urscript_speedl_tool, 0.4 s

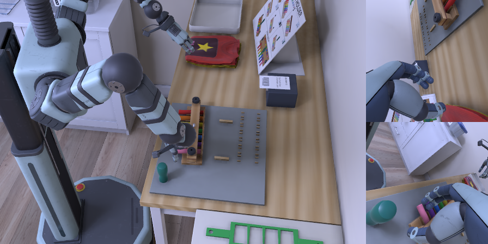R -70 1018 867, 0 100 0, -30 0 96, 43, tips 12 11 104, 20 67 105, 5 67 105, -9 34 55. L -20 977 1376, 43 85 30, -58 0 82, 36, tips 13 -15 104, 20 -64 105, 5 -64 105, -8 -34 56. Base. Camera 1908, -3 71 70, 100 4 0

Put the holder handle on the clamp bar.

speedl(in_tool([0.055, -0.019, -0.014, 0.00, -0.01, -1.10]), a=5) # right
rq_move(117) # right
set_thumb([0.000, 0.000, 0.000]) # right
set_index([0.000, 0.000, 0.000]) # right
set_middle([0.000, 0.000, 0.000]) # right
set_ring([0.000, 0.000, 0.000]) # right
speedl(in_tool([-0.002, 0.001, -0.001, 0.00, -0.01, 0.00]), a=5) # left
rq_move(141) # left
set_thumb([0.000, 0.000, 0.000]) # left
set_index([0.000, 0.000, 0.000]) # left
set_middle([0.000, 0.000, 0.000]) # left
set_ring([0.000, 0.000, 0.000]) # left
set_base([0.000, 0.000, 0.000])
